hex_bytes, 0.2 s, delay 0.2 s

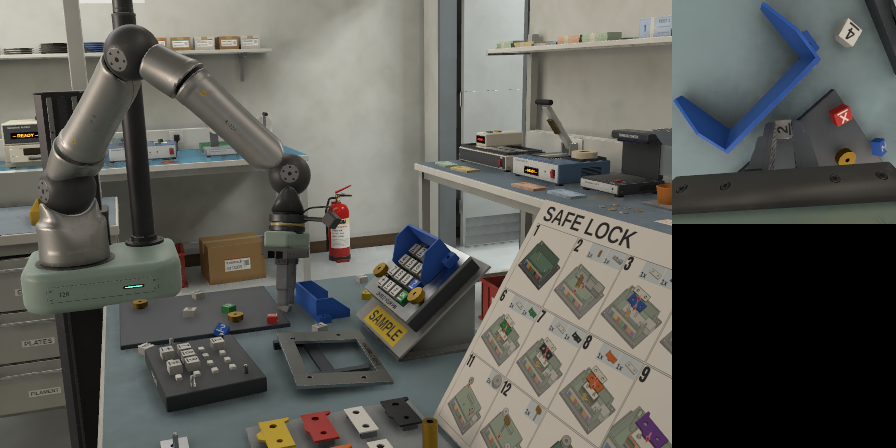R -104 401 1219, -6 97 -22, -29 -23 -93, 17. Base. Camera 428, -1 21 98, 100 3 0

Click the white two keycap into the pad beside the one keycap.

8119DE76D7EB85F97EED6800800800
